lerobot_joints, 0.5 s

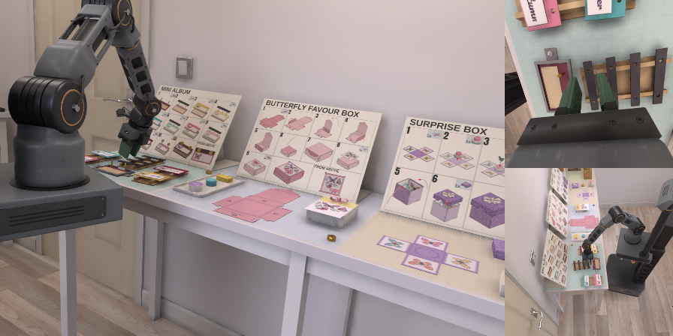R joints -36 38 104 40 38 72, 398 342 54, -15 38 -91, 92 38 0, 29. Torso joints 534. Camera -195 -920 356, 66 71 -23, 74 -66 9
{"j1.pos": -36.4, "j2.pos": 38.4, "j3.pos": 104.1, "j4.pos": 39.6, "j5.pos": 38.3, "j6.pos": 72.0, "grip.pos": 30, "t1.pos": 533.8}

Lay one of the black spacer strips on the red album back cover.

{"j1.pos": -36.5, "j2.pos": 40.3, "j3.pos": 104.0, "j4.pos": 41.1, "j5.pos": 36.9, "j6.pos": 70.2, "grip.pos": 30, "t1.pos": 533.7}
